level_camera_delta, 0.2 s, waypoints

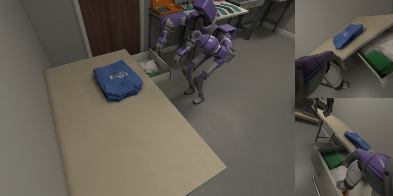R 147 835 1418, -4 100 -8, -52 -9 -85, 52, tips 15 13 124, 21 80 125, 4 80 125, -13 81 122. L 262 765 1126, 0 100 -1, 88 0 48, 41, tips 15 -19 124, 21 -74 125, 4 -75 125, -13 -75 122. Base. Camera 1697, 1 73 69, 100 -2 0

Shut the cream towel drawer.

R500500500500500500501t500499500i500500500m500500500r500500500 L500500500500500500501t500500500m500500500r500500500
